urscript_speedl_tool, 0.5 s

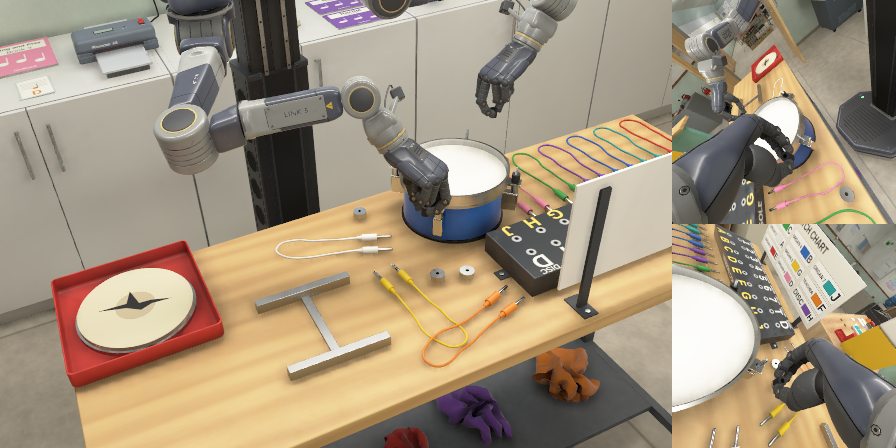R 119 740 1024, 0 100 0, 91 0 -42, 7, tips 15 35 124, 24 57 125, 6 58 125, -10 41 57, -22 41 52. L 286 690 1289, 0 100 -1, 88 1 48, 7, tips 15 -36 123, 24 -57 125, 6 -59 124, -10 -41 57, -22 -42 52. Base. Camera 866, -4 60 80, 100 6 0

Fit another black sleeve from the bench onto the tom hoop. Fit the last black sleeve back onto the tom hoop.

speedl(in_tool([0.065, 0.018, -0.076, 0.00, 0.00, 0.29]), a=5) # right
rq_move(255) # right
set_thumb([0.000, 0.000, 0.000]) # right
set_index([0.000, 0.000, 0.000]) # right
set_middle([0.000, 0.000, 0.000]) # right
set_ring([-0.001, 0.006, -0.004]) # right
set_little([0.000, 0.000, 0.000]) # right
speedl(in_tool([0.029, -0.080, -0.018, 0.00, 0.00, 1.52]), a=5) # left
rq_move(255) # left
set_thumb([0.000, 0.000, 0.000]) # left
set_index([0.000, 0.000, 0.000]) # left
set_middle([0.000, 0.000, 0.000]) # left
set_ring([-0.002, -0.002, -0.001]) # left
set_little([-0.001, 0.000, -0.002]) # left
set_base([0.000, 0.000, 0.000])
